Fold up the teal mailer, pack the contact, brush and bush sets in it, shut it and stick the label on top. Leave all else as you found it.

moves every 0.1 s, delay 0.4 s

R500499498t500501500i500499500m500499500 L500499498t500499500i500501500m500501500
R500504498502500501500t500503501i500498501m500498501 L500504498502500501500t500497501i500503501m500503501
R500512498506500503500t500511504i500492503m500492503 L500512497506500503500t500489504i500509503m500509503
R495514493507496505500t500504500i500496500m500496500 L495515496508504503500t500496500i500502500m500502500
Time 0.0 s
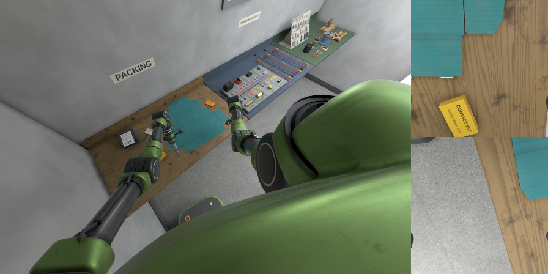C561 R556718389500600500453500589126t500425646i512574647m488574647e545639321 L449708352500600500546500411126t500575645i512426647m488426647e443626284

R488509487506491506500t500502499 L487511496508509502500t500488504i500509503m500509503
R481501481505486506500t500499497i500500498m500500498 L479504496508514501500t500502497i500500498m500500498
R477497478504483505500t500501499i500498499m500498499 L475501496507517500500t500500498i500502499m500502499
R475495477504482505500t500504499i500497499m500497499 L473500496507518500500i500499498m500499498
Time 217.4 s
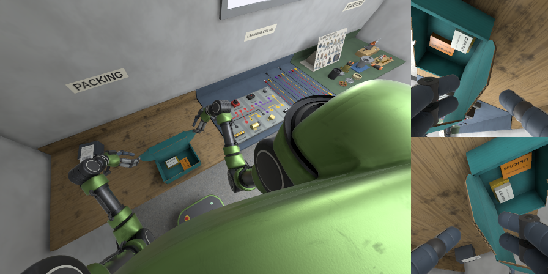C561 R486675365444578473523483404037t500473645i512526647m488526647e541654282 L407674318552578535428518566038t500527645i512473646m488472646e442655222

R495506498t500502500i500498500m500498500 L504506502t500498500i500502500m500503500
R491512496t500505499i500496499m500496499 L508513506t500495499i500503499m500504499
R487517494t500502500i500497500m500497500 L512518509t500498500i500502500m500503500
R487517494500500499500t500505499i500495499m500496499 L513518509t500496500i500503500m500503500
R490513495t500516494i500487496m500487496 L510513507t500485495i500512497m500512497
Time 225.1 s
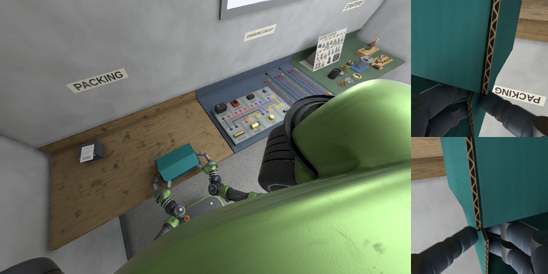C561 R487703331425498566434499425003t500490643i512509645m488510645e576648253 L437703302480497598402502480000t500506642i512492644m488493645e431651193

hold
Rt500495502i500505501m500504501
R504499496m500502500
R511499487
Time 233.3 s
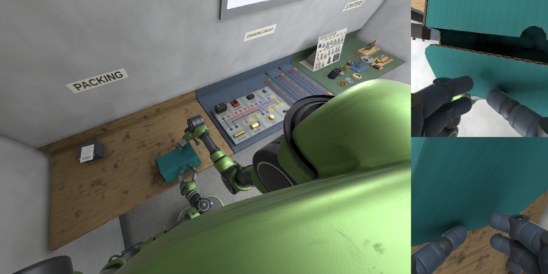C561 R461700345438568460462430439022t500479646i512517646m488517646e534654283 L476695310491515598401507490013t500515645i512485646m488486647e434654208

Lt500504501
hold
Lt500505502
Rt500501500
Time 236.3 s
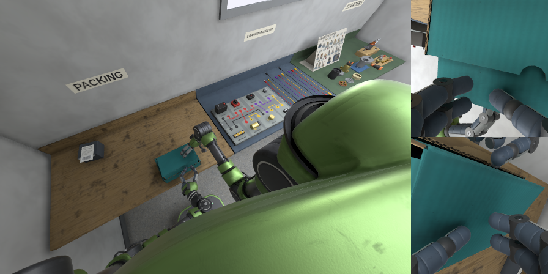C561 R470697331438568461462430439018t500483645i512517646m488517646e543656269 L477703309491515598401507490016t500518646i512485646m488486647e437655211

R501513498t500496502 L496485484
R501509499t500496502 L497490488
hold
Rt500496501
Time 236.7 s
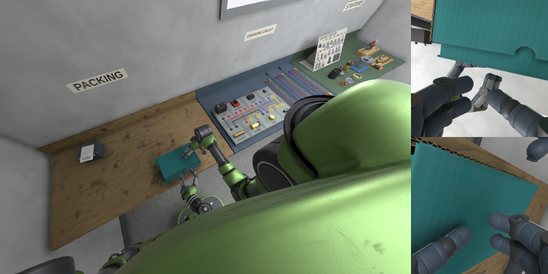C561 R471702330438568460463430439017t500483644i512517646m488517646e544656268 L476698304491515598401507490014t500516646i512485646m488486647e433654209

Rt500495501 L500499499
hold
Rt500494501
R502496500 L495491497500498496500
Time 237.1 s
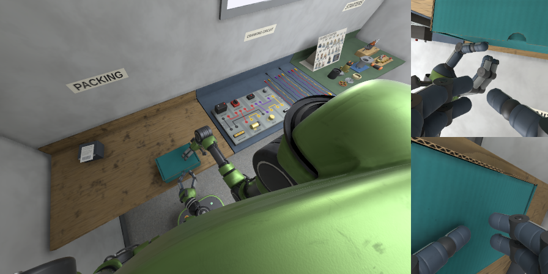C561 R471704330438568460463430439018t500483645i512517646m488517646e544656268 L475695300491515598401507490014t500516646i512485646m488486647e429653207

R504486502 L485475492501495490500
R506478505500502499500t500501500i500499500m500499500 L472466491501491484500
R506476507501507497500t500510497i500495498m500495498 L460467493502490481500
R506481508502512494500t500518493i500489496m500489496 L450477499502489479500
R506487509502517492500t500502499i500499500m500499500 L444487505503489479500
R506491510503519492500t500505498i500495499m500495499 L440493509503488479500
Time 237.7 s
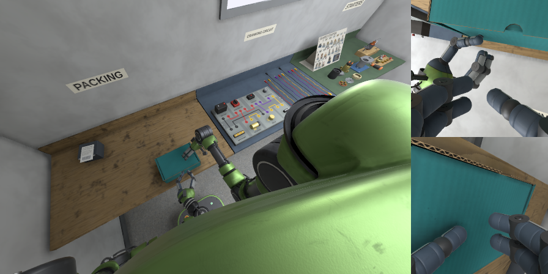C561 R472702330438568460462430439022t500478646i512517646m488517646e544656267 L472691299489516598402513487014t500516646i512485646m488486647e426653206

R506494510503520492500t500495504i500502503m500502503 L438497511503488479500
R505495509502517493500t500503500i500498500m500498500 L438498512502488479500
Rt500514493i500489495m500489495 L437498512502488478500
Rt500501500i500499500m500499500 L437498513502488478500
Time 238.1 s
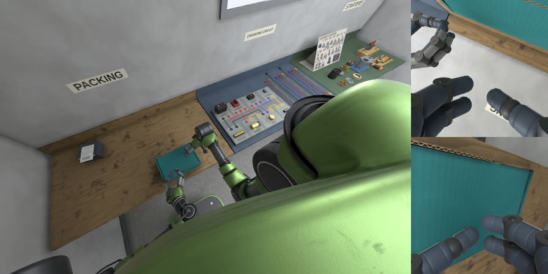C561 R474696333438572470450434444005t500489642i512511645m488511645e544656267 L456684300482518597410536476014t500516646i512485646m488486647e420649196

R501500500t500507497i500493498m500493498 L437498513502488478500
Rt500492505i500505503m500505503 L437499513502489479500t500501500i500499500m500499500
Rt500500501i500499500m500499500 L436500512503489480500
Rt500493504i500505503m500505503 L436501511503490481500t500503500i500497500m500497500
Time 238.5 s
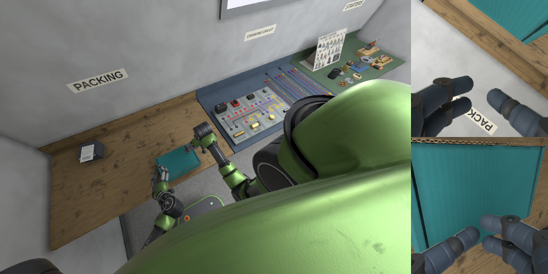C561 R475695336439577482436439453000t500495641i512507643m488506643e545656267 L436684304473522594425556466014t500516646i512485646m488486647e427647182

Rm500504502 L435503510502490483500m500497500
L435505509502491484500t500505500i500495500m500495500
Ri500502500 L435507508501491484500
L435507507502491484500t500505500i500495500m500495500
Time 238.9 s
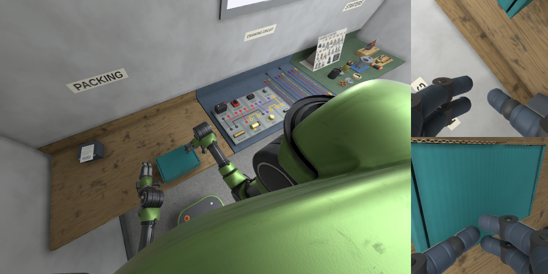C561 R475695337439577482436439453000t500492643i512508645m488508645e545656267 L415684309468527591445573459015t500517646i512485646m488485647e446647179

L436508507501491484500i500496500
L436508507501491484500t500505500i500495500m500495500
L436508507501491484500m500496500
L436507507502491484500t500505500i500495500m500494500
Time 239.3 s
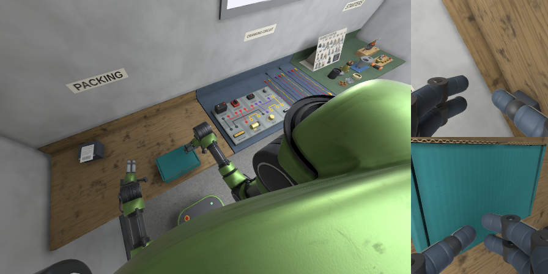C561 R475695336439577482436439453006t500488646i512511647m488511647e545656267 L393686312464532588464582456024t500521646i512480646m488480647e457651191

L436507507502492484500i500496500m500496500
L436507507501492485500t500505500i500494500m500495500
L436507507501492485500i500496500
L436507507501491484500t500505500i500495500m500495500
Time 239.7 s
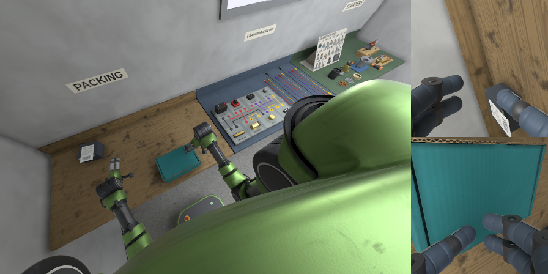C561 R475695336439577482436439453007t500488646i512511646m488511647e545656267 L372689315462537585484588455034t500526646i512476646m488475647e453655208

L437507508501491484500
L447506506501493487500
L467503503500495492500
L486501501500498496500i500499500
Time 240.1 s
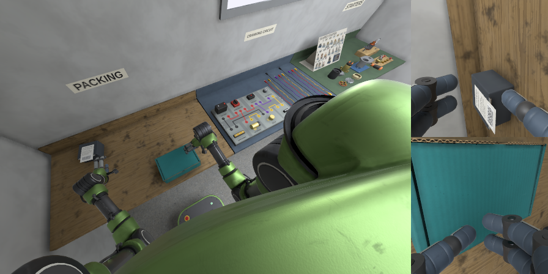C561 R476695336439577482436439453007t500488646i512511646m488511647e545656266 L352692318462542582504590456044t500531646i512470646m488470647e440655222

hold
R502499499
hold
hold
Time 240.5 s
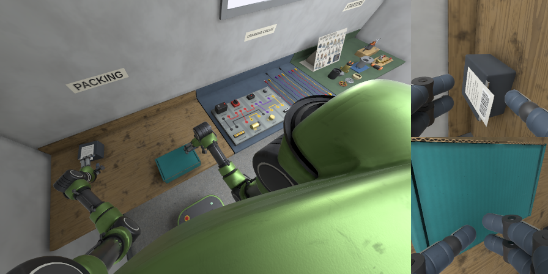C561 R476695336439577482436439453007t500488646i512511646m488511647e546655266 L336694320462547580520588457049t500534646i512468646m488467647e425652232

hold
hold
L501499500
hold
